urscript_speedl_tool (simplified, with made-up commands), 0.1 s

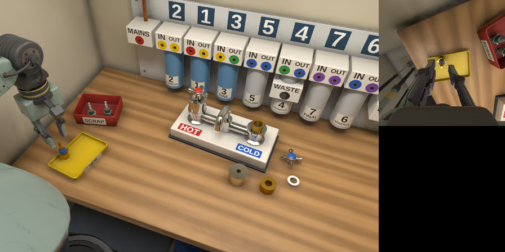R -345 594 537, 0 100 0, 63 1 78, 30. Camera 689, 1 72 69, 100 -1 0

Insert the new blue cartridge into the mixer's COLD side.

speedl(in_tool([-0.004, -0.003, 0.035, 0.00, 0.00, -0.05]), a=5)
rq_move(192)
